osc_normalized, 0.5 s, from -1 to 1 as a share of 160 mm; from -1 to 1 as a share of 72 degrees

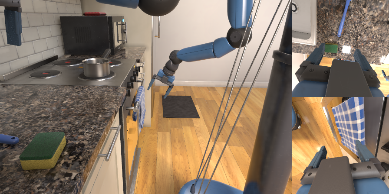R 365 -359 799, 44 -5 -90, 89 -9 44, 94. L 686 321 1153, 17 0 -99, 0 -100 0, 94. Camera 346 731 1204, 7 -93 -37, -100 -8 0

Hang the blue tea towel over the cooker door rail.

[-0.021, -0.088, 0.169, 0.011, 0.078, -0.001, -1.00, 0.000, 0.000, 0.000, 0.000, 0.000, 0.000, -1.00]
